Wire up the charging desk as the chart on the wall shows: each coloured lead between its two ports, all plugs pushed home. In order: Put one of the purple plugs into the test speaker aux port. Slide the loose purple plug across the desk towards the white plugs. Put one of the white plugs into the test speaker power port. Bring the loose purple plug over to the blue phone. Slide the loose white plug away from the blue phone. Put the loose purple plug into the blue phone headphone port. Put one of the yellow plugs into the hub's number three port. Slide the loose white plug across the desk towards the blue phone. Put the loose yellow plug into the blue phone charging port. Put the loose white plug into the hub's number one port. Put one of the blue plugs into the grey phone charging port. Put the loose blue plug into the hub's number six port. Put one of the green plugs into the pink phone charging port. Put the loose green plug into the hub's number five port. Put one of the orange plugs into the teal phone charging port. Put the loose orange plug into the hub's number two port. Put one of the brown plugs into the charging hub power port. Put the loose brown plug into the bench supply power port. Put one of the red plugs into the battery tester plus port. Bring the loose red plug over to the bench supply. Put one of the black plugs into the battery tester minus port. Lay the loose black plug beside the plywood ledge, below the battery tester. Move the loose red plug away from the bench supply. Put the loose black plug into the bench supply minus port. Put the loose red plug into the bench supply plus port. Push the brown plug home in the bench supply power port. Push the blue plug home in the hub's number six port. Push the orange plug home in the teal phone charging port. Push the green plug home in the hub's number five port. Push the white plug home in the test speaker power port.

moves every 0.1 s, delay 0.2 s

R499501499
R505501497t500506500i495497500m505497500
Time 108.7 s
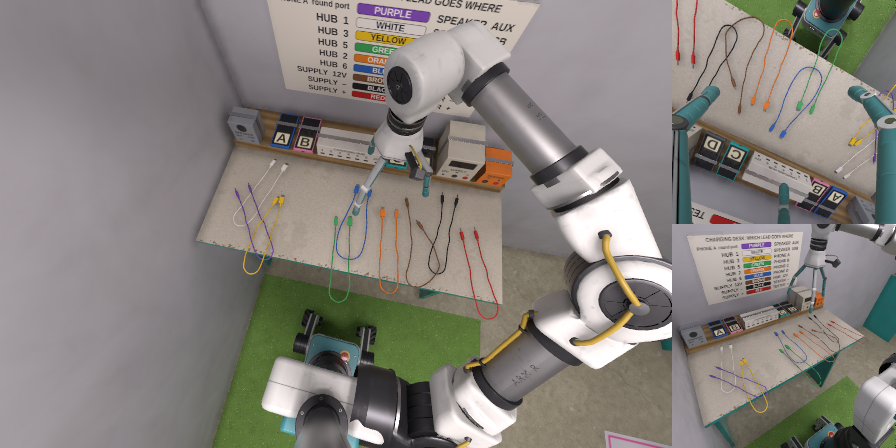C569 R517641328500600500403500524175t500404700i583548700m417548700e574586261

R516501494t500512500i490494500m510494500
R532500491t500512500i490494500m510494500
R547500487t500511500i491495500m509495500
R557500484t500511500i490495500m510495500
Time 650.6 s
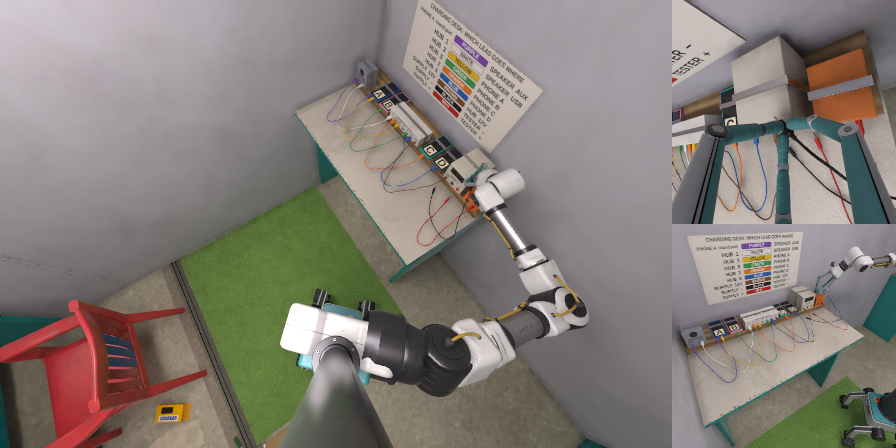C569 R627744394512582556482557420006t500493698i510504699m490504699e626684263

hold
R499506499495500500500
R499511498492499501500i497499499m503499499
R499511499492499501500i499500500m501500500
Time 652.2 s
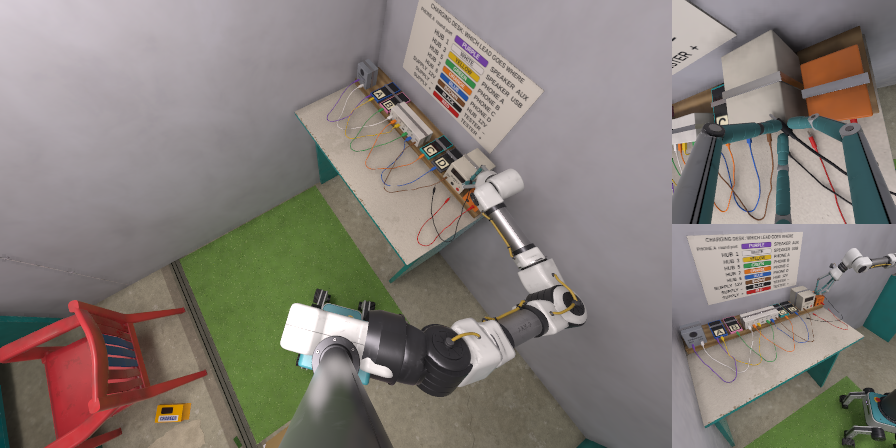C569 R628748393513581557483558420011t500490698i512505699m489505699e627686260

R497509496521500495500t500502500
R496508497521500495500
R496508497520500496500
R496507498515500497500t500503500
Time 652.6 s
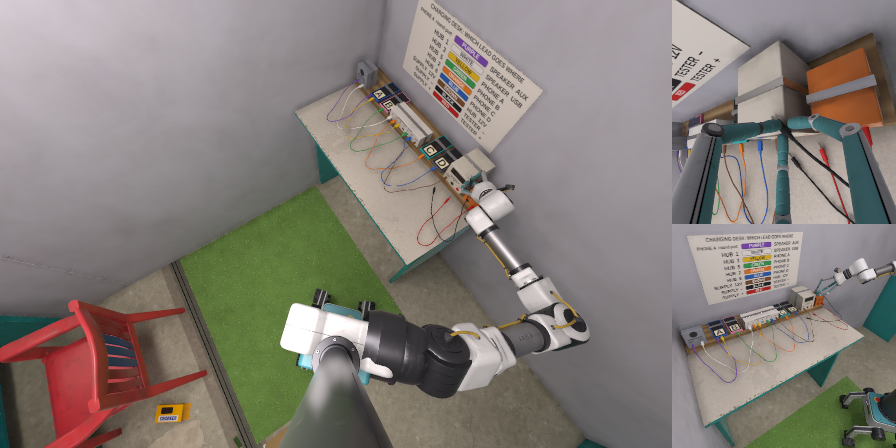C568 R628749393518565574486576437011t500489698i512505699m488505699e627691250

hold
Rt500504499
hold
Rt500505498
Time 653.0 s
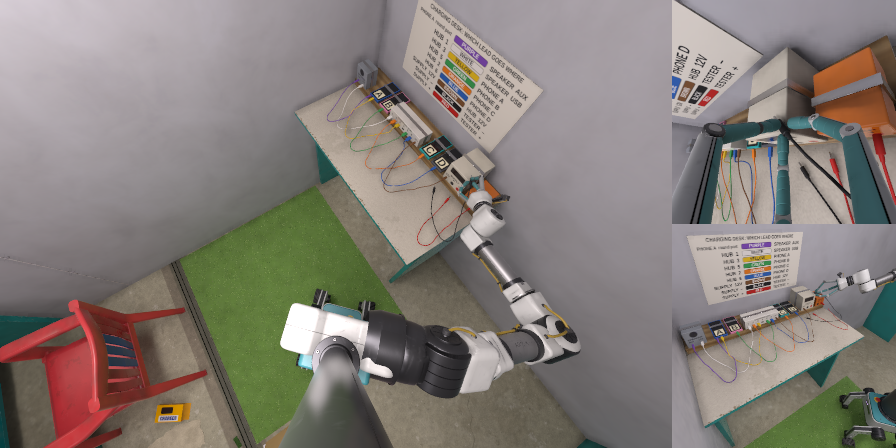C568 R627749393520552583488585449011t500489699i512505699m489505699e625697245

R498503500
Rt500501500i498501500m501500500
R498504499504500499500t500499501i496499501m504499501
R498504498510500498500t500499501
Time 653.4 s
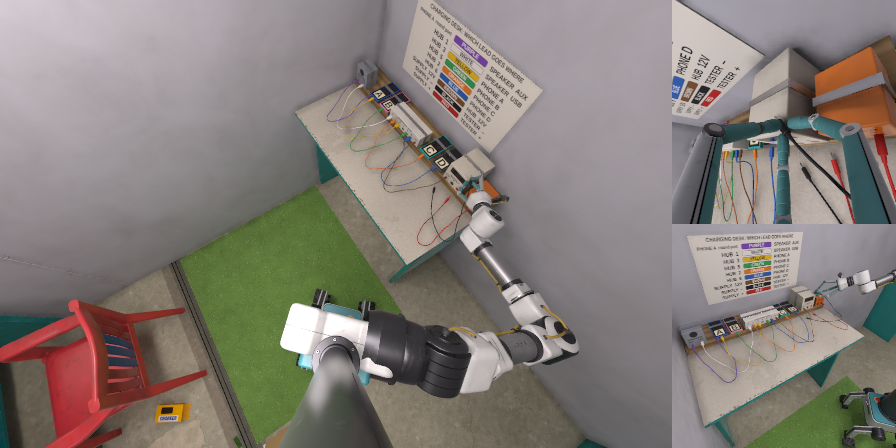C568 R627749394520552583488586450011t500489699i512505699m489505699e624697245

R498505498515500497500i496498500m504498500
R498505497517500496500t500504499i496498498m504498498
R498504497517500496500t500510496i490495495m510494495
R499504496517500496500t500514494i484491492m516491492
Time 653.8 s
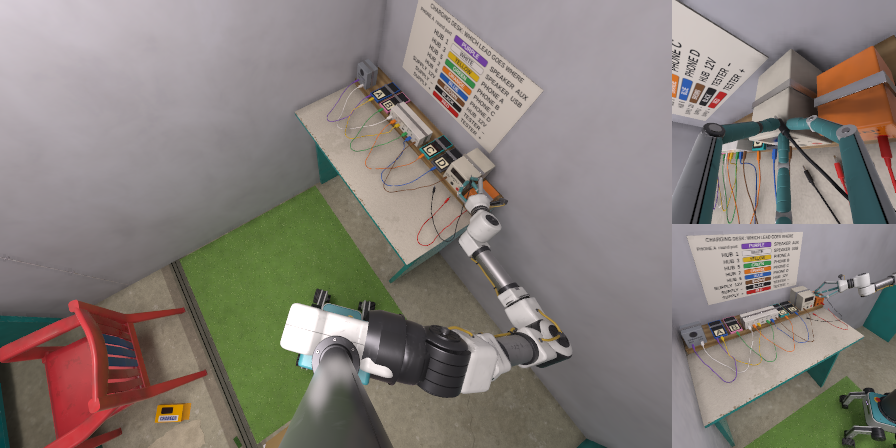C568 R627749393521542588490591459010t500487700i509505700m491505700e620706241

R500504496512500497500t500514495i483490492m517490492
R500504495t500512496
R493500493503504498500
R483498490501508499500
